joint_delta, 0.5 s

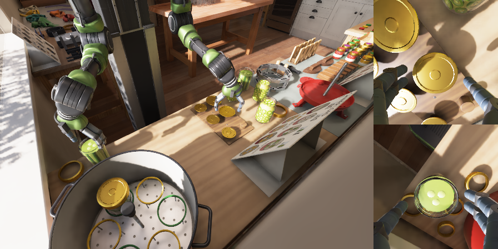R joints 29 -20 115 -39 -106 -78, 246 -389 137, 0 0 -100, 75 66 0, 97, tips 0 -58 146, 12 57 146, -12 56 147. L joints -8 -16 98 -35 -59 -118, 392 232 52, -1 0 -100, 75 67 -1, 95, tips 0 57 145, 12 -56 147, -12 -55 147. Torso joints 792. Base. Camera 787 -332 641, -54 41 -73, 62 79 -2

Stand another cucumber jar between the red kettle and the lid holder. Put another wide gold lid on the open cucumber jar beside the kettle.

R500500443509545537501t500500500i500500500m500500500 L500506470491520517501t500500500i500499500m500500500 B500500500
